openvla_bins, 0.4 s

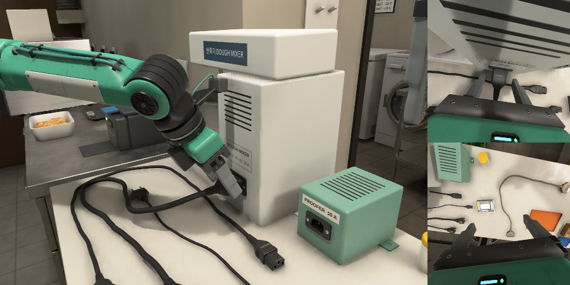R 196 -15 199, 4 93 36, 76 20 -62, 110. L 17 69 561, 46 71 53, 49 29 -82, 61. Camera 338, -4 -93 -36

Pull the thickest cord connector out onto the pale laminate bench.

128 128 128 128 128 128 255 129 130 130 128 128 128 48
